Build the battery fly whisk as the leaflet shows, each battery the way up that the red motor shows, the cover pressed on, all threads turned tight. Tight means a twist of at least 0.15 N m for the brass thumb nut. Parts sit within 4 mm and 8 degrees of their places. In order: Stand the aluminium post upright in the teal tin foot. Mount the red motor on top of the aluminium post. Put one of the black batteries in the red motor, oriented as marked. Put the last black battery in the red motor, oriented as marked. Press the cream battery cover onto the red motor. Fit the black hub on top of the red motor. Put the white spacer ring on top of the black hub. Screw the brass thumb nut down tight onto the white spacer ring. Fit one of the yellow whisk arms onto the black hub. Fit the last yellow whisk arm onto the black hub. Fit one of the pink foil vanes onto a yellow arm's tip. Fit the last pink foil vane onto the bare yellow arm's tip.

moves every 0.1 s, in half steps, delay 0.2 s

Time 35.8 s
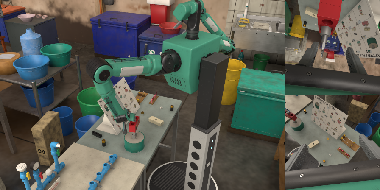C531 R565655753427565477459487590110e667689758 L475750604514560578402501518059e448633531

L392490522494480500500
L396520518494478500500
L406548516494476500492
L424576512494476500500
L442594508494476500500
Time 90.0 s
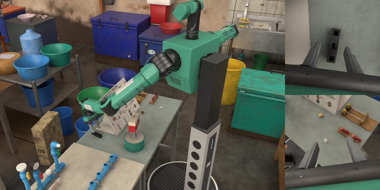C531 R557747764435571473462501593060e670659763 L413810642531593479445500416050e449720588

L506530492
L506522494
L504514496
L502506498
hold
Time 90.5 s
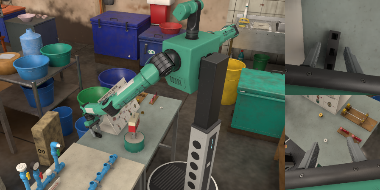C531 R557747764435571473462501593060e670659763 L415819640531593479445499416050e451722591

hold
L500498498500500500460
L500498498500500500460
L502498500502500500460
L502498500502500500475
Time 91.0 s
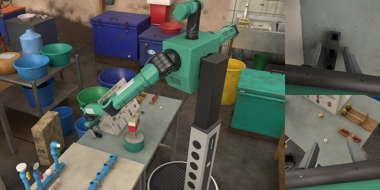C531 R557747764435571473462501593060e670659763 L415820640531593479445499416035e452722592

L500498498500500500500
hold
hold
hold
L502488498
L502474496
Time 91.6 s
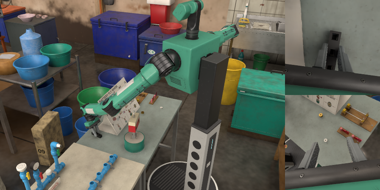C531 R557747764435571473462501593060e670659763 L415819640531593479445500416021e452722592

L498456494
L492442488
L474448464e488484466
L458464438
L454470420
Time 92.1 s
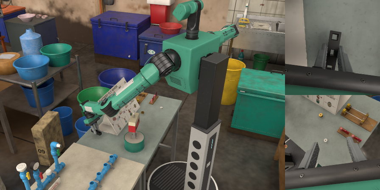C531 R557747764435571473462501593060e670659763 L414811640531593479445500417021e449720585

R500498498 L464464420
L504446444
L546430474
L570422496
L576422508
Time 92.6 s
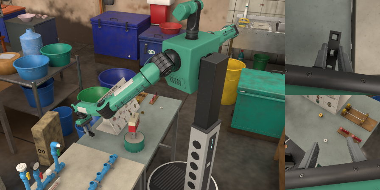C531 R557747764435571473462501593060e670660763 L405802623531593479445500416021e447713570

L578422514
L578424516
L578424518
L578424516
L572428516
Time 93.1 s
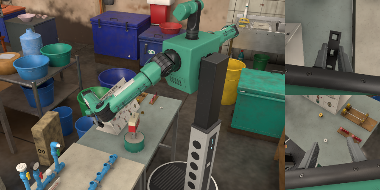C531 R557747764435571473462501593060e670660763 L425780624530593479445499417021e448706554

L566434514
L550450512
L532468508500500498500e502504502
L516484502
hold
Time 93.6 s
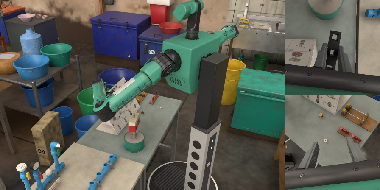C531 R557747764435571473462501593060e670660763 L442762628530593479445499417021e447702550

L502498498
hold
hold
B499500506
B497500517
B494499530
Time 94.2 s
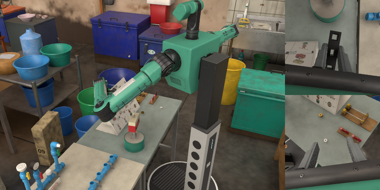C531 R557747764435571473462501593060e670659763 L444760629531593479445500417021e448702550

B491499542
B489499552
B488499561
B486498568
B485498574
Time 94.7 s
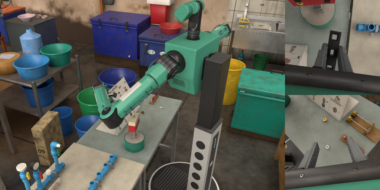C531 R543747758438571465451501587060e655659771 L448760610533593483456499410021e461702532

B485498577
B485498578
B485498577
B485498575
B486498569
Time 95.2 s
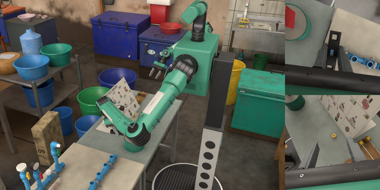C531 R516747739450571450429501571060e620659782 L464760571537593493482500402021e498702499

B487499562
B490499553
B492499543
B494499531
B496500518
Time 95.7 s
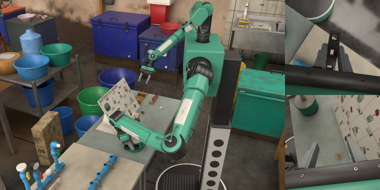C531 R497747718463571440415501553060e587660783 L485760542537593501504500400021e537702479

hold
hold
hold
hold
hold
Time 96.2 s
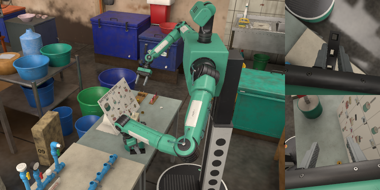C531 R492747709468571437411500546060e578660782 L494760533537593504512500401021e548702476

L504494514500492500500
L504490534500484500500
L504482560500472500500
L506476580500462500500
L508472596502454500500
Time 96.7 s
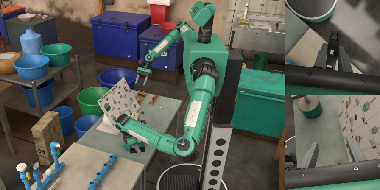C531 R492747709468571437411500546060e578659782 L494760537537593506518499402021e547704477

L508470602502450500500
L506470606500448500500
L504470606500448500500
L506470604502450500500
L506468604502450500500e478550560
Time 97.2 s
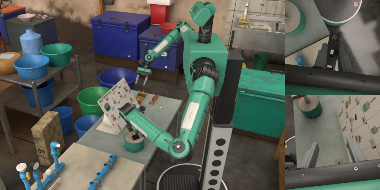C531 R492747710468571437411501546060e578659782 L495753559532593519552500415021e543713485

L504470604500448500500
L504470602500448498500
L504472594502452500500e460516554
L504474586502456500500e460510546
L504480564500466500500
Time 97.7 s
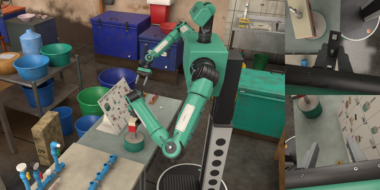C531 R492747710468571437411501546060e578660782 L496745591518593532588499452021e536725501

L504486540500478500500
L502492518502490500500
hold
hold
hold
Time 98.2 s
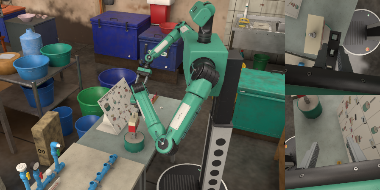C531 R492747710468571437411501546060e578660782 L496740606509593536597500477021e530728511

hold
hold
L496500504
L486500512498500500500
L472500524
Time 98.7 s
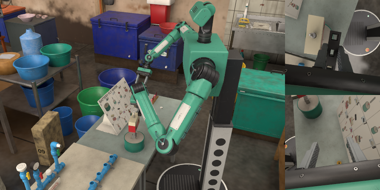C531 R492747710468571437411501546060e579660782 L496741606509593536597500477021e530728511

L462500532
L460502536500498502500
L462502532
L474506520
L488508510
